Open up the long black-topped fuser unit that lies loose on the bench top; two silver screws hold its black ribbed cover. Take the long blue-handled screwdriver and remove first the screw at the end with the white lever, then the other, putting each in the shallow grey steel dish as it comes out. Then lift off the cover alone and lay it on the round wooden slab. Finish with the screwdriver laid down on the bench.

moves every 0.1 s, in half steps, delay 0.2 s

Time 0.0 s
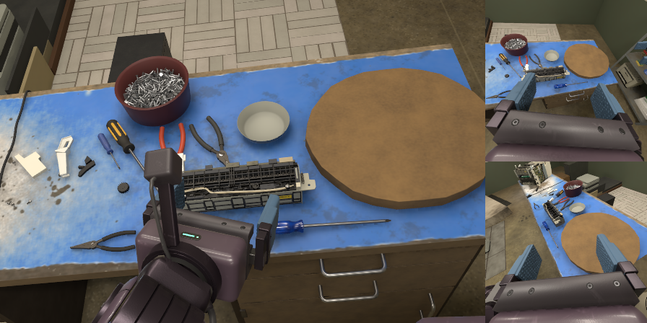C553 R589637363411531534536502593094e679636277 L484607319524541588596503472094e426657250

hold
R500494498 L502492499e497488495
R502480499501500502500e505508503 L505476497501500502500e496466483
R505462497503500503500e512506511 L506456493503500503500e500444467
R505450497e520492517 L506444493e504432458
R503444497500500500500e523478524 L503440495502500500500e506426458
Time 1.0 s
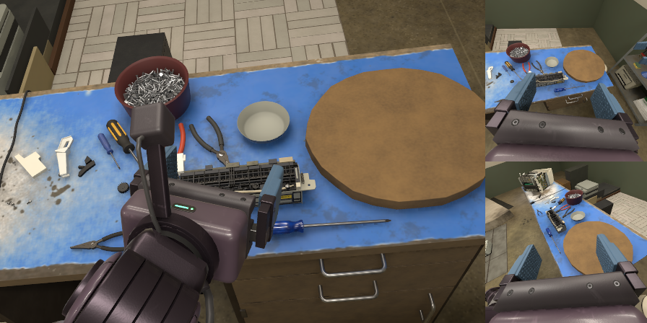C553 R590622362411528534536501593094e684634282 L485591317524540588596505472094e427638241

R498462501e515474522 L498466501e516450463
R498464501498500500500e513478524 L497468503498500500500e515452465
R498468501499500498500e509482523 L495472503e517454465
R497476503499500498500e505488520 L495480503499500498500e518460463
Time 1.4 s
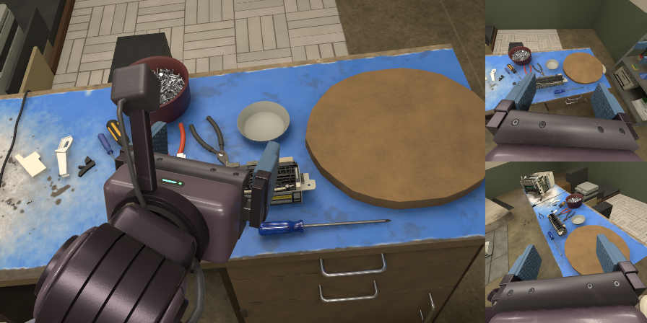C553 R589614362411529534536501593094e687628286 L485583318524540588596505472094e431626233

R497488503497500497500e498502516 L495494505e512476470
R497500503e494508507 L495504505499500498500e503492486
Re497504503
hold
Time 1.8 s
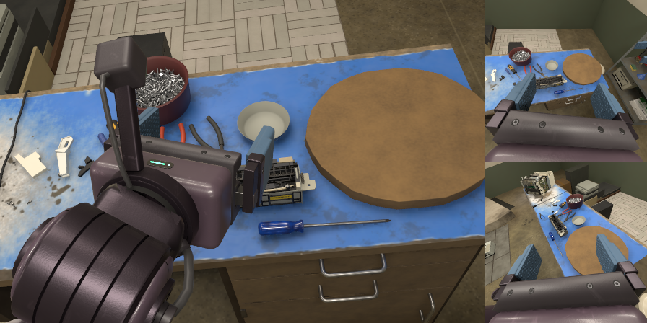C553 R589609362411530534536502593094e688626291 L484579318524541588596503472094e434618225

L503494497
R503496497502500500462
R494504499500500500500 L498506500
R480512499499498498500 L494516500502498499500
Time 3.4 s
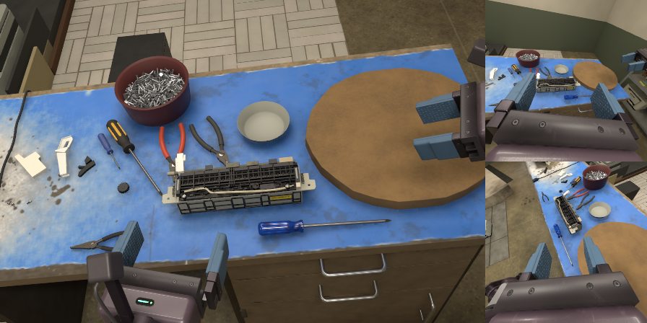C553 R545639359415548520523500597056e668633327 L467623316519512597598502480094e448654194

R411558494497492489500 L474562496513498497500e496494468
R413560495497492489500 L484542496509498498500e493492480
R413560495499492489500 L492520498504498499500e494492490
R411558494499492489500
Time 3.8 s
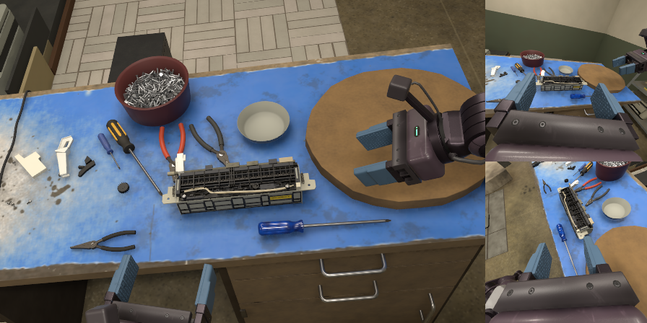C553 R528650358418554516518499598056e650643338 L462637314517502599599501483094e451656184

R415560493497494489500
R421560495496494491500
R435560498498494493500 L500500500
R449558499499496496500
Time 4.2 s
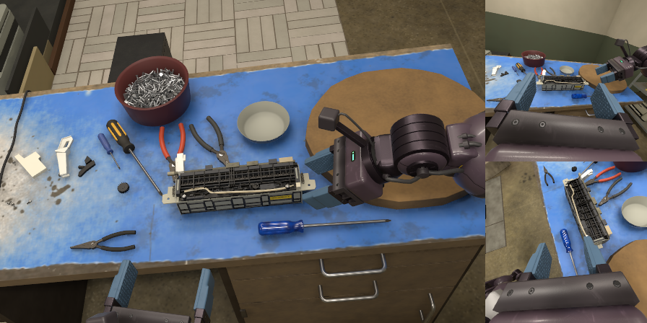C553 R507665357422562510512500599056e630652342 L461640314516500599599501484094e450655183

R463558501
R473556501
R481544501
R487530501
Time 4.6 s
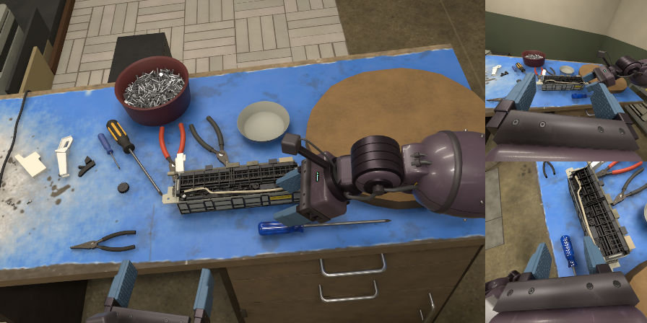C553 R496678356423564507509500600056e617657342 L461640314516500599599501484094e450655183

R491516502
hold
hold
hold
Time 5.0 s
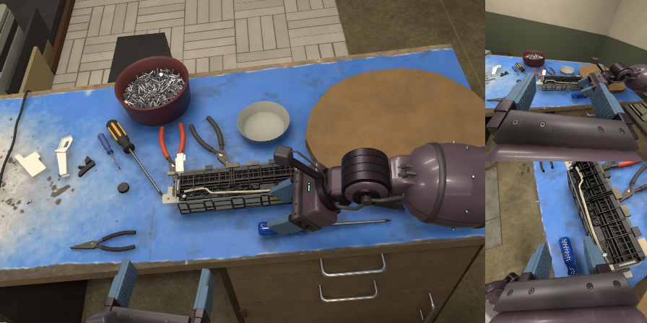C553 R494683357423564507509500600056e614660340 L461640314516500599599501484094e450655183

R498504500
R492512498
R482524498500500498500
R476534496500498498500
R480540497
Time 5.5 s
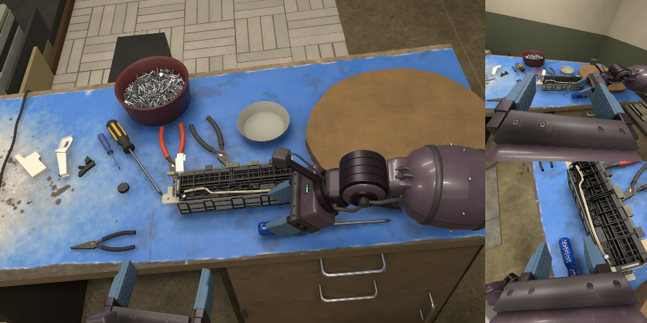C553 R492685357423564508510500600056e614660339 L461640314516500599599501484094e450655183

R490538500
R494532499
R498526500
R500518500
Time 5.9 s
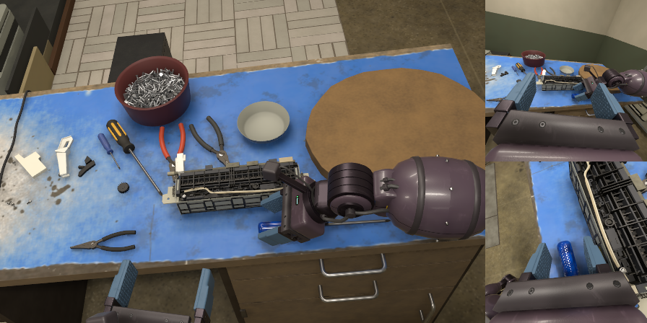C553 R489693356424564507509500600056e609662338 L461640314516500599599501484094e450655183

R502510500
R500508500
hold
hold
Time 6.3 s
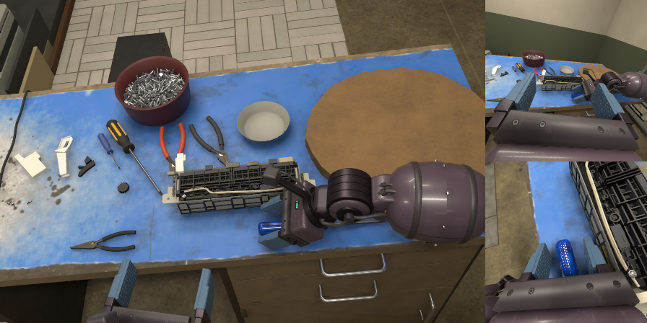C553 R489696356424564507509500600056e609663337 L461640314516500599599501484094e450655183

hold
R500502500
R500498500500500498460
R500496500500500500460
R500496500502500500460
hold
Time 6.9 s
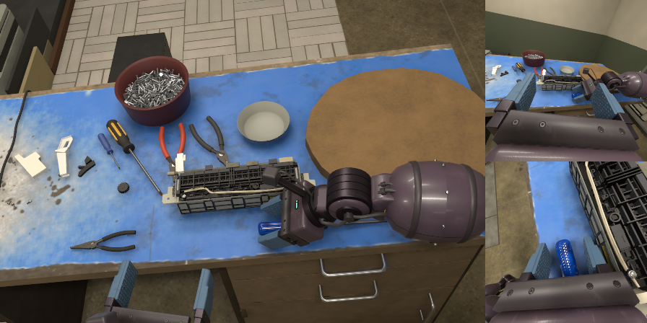C553 R489696356424565506509500600056e609663337 L460640314516500599599501484094e450655183

R500500500500500500460
R500500500500500500469
R500498500
R500486500
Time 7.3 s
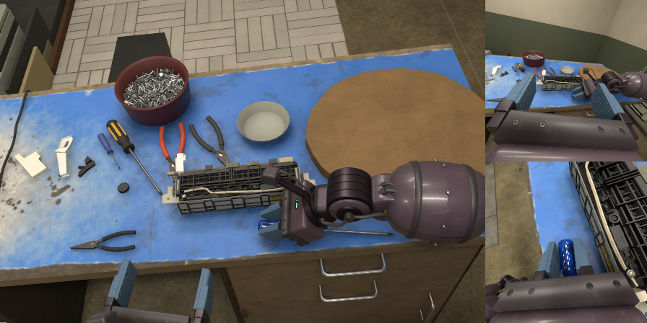C553 R489695356424564507509499600026e609663337 L461640314516500599599501484094e450655183

R500466500
R500438500
R499414498498500501500
R490402491494494507500 L500500500
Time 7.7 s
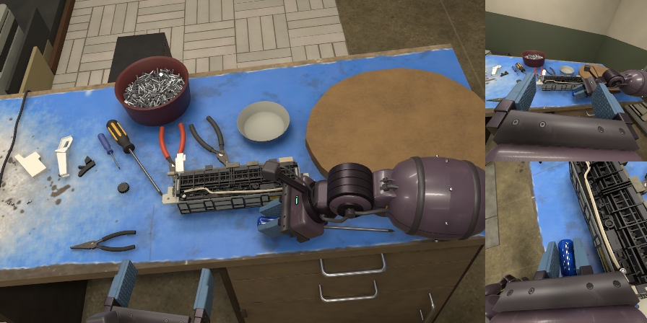C553 R489690356424564507509499600026e609662337 L461640314516500599599501484094e450655183

R480404481490488516500
R466410471484480529500
R456416460478472540500
R455420458474466545500e477496509
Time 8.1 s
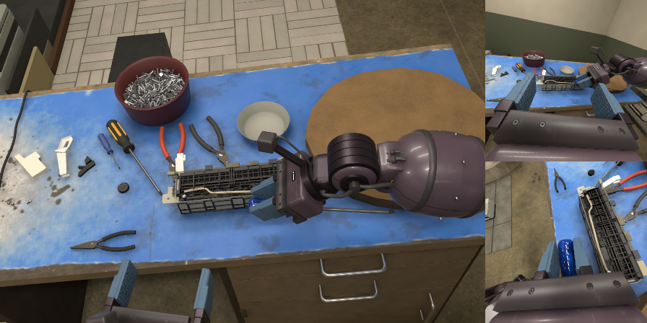C553 R486670353418558499503505600026e609658342 L461640314516500599599501484094e450655183

R457420458474466547500e466514489
R460420461473466549500e452530471
R464420462473466549500e438538458
R469424467471466548500e426540448
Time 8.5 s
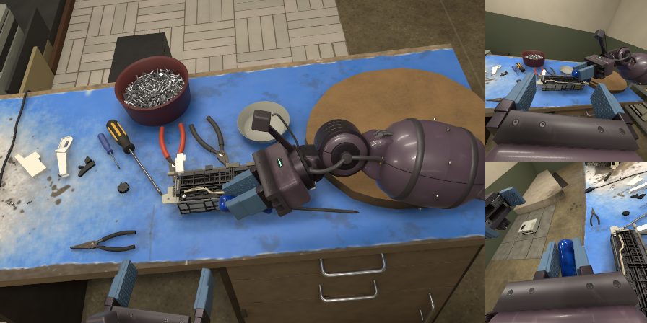C553 R476652344408525469474521594026e603658343 L461640314516500599599501484094e450655183

R472426470471466548500e417534444
R476428473471466548500e410524447
R477432476473466549500 L500500500500500500460
R480438481473466549500 L500500500500500500460
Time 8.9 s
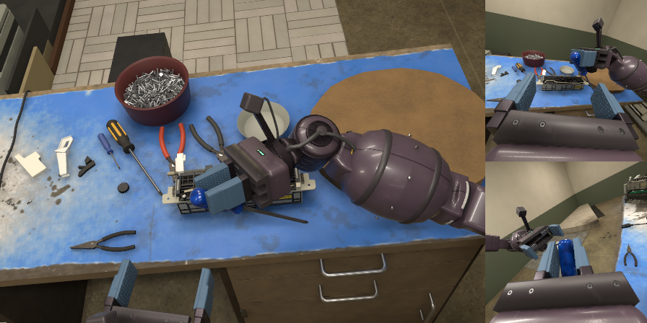C553 R471638338415489448447525581026e588665333 L461640314516500599599501484094e450655183

R481440485472466547500 L500500500500500500460
R481446485474468545500
R482454483475470543500 L500500500500500500460
R484466475481476534500 L500500500500500500465
